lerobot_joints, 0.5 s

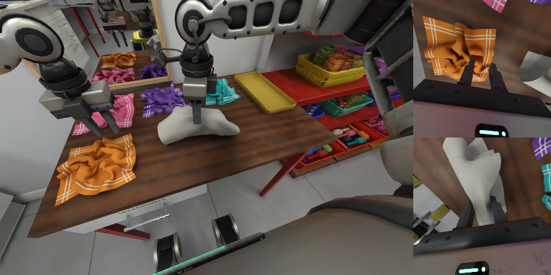R joints 110 31 -102 105 -73 83 1, 410 -88 840, 0 3 -100, 94 -34 -1, 35. L joints 98 41 -91 103 97 -93 63, 438 160 827, 0 0 -100, 2 -100 0, 31. Torso joints 231. Base. Head -17 50. Camera 113 -23 1100, 61 -19 -77, -30 -96 0
{"right_j1.pos": 109.9, "right_j2.pos": 31.4, "right_j3.pos": -102.0, "right_j4.pos": 105.4, "right_j5.pos": -73.5, "right_j6.pos": 82.8, "right_j7.pos": 1.2, "right_grip.pos": 31, "left_j1.pos": 98.4, "left_j2.pos": 41.4, "left_j3.pos": -91.2, "left_j4.pos": 103.0, "left_j5.pos": 97.1, "left_j6.pos": -92.8, "left_j7.pos": 63.1, "left_grip.pos": 28, "t1.pos": 231.5, "forward.pos": 0.0, "left.pos": 0.0, "turn_left.pos": 0.0, "pan.pos": -17.2, "tilt.pos": 50.2}

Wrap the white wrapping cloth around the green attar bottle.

{"right_j1.pos": 112.6, "right_j2.pos": 38.8, "right_j3.pos": -100.3, "right_j4.pos": 105.8, "right_j5.pos": -68.6, "right_j6.pos": 82.2, "right_j7.pos": 13.6, "right_grip.pos": 27, "left_j1.pos": 98.4, "left_j2.pos": 41.4, "left_j3.pos": -91.2, "left_j4.pos": 103.1, "left_j5.pos": 97.1, "left_j6.pos": -92.8, "left_j7.pos": 63.1, "left_grip.pos": 28, "t1.pos": 231.8, "forward.pos": 0.0, "left.pos": 0.0, "turn_left.pos": 0.0, "pan.pos": -17.2, "tilt.pos": 50.2}
